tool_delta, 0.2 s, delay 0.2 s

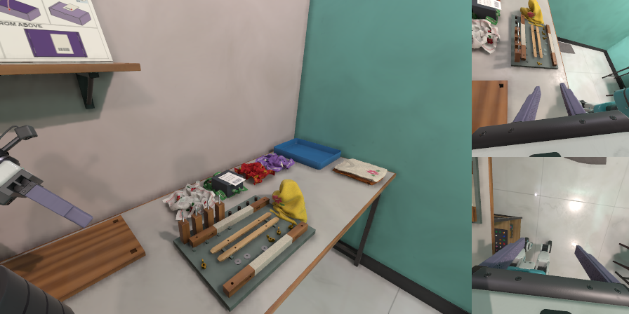R 356 194 27, 0 100 0, 66 0 -75, 128. L -333 321 382, 70 72 5, 56 -49 -67, 50. Base. Head 49 24. Camera 610, 0 41 91, 100 0 0

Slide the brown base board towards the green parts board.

R500500500 L499490499503499505540 B500500500
